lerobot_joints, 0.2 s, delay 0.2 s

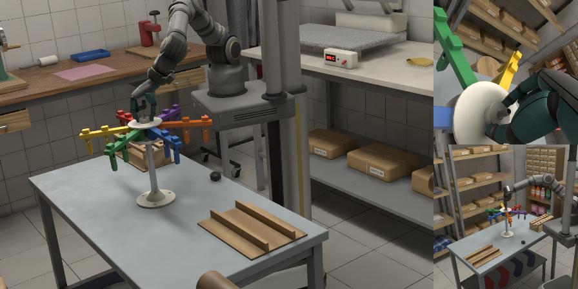R joints -35 40 32 75 -60 73 101, 433 383 262, 0 1 -100, 94 -34 0, 14, tips 13 21 104, 13 58 105, 6 37 53. Torso joints 580. Base. Camera 685 2015 775, -25 -90 -35, -95 30 -9
{"j1.pos": -35.4, "j2.pos": 40.4, "j3.pos": 32.2, "j4.pos": 74.7, "j5.pos": -60.3, "j6.pos": 73.1, "j7.pos": 100.8, "grip.pos": 18, "thumb_x.pos": 13.1, "thumb_y.pos": 21.1, "thumb_z.pos": 104.4, "index_x.pos": 12.6, "index_y.pos": 58.3, "index_z.pos": 105.0, "middle_x.pos": 5.6, "middle_y.pos": 37.5, "middle_z.pos": 53.4, "t1.pos": 580.5, "forward.pos": 0.0, "left.pos": 0.0, "turn_left.pos": 0.0}

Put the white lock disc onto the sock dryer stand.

{"j1.pos": -35.4, "j2.pos": 40.3, "j3.pos": 32.2, "j4.pos": 74.7, "j5.pos": -60.2, "j6.pos": 73.1, "j7.pos": 100.7, "grip.pos": 21, "thumb_x.pos": 13.2, "thumb_y.pos": 18.5, "thumb_z.pos": 104.5, "index_x.pos": 12.6, "index_y.pos": 60.8, "index_z.pos": 105.2, "middle_x.pos": 5.6, "middle_y.pos": 37.5, "middle_z.pos": 53.3, "t1.pos": 580.4, "forward.pos": 0.0, "left.pos": 0.0, "turn_left.pos": 0.0}
